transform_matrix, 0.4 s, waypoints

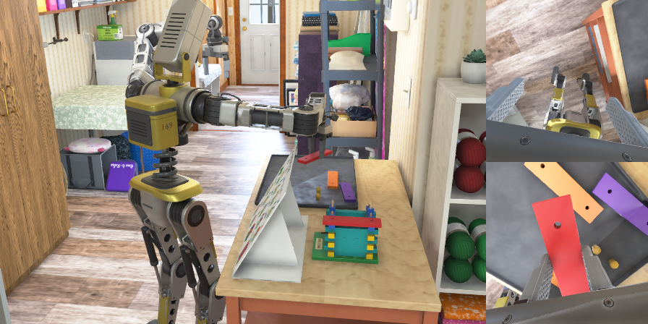R 429 -359 138, 0 0 -100, -4 -100 0, 39. L 381 133 403, 0 0 -100, 0 -100 0, 110. Base. Camera -1149 -1485 797, 68 65 -34, 69 -73 -3
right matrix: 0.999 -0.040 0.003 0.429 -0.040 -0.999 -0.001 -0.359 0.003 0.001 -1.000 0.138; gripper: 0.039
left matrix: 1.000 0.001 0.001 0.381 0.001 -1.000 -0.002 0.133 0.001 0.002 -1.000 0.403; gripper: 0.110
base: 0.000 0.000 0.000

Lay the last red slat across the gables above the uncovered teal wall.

right matrix: 0.943 -0.332 -0.003 0.338 -0.332 -0.943 0.001 -0.468 -0.003 0.000 -1.000 0.172; gripper: 0.029
left matrix: 1.000 0.001 0.002 0.381 0.001 -1.000 -0.001 0.133 0.002 0.001 -1.000 0.403
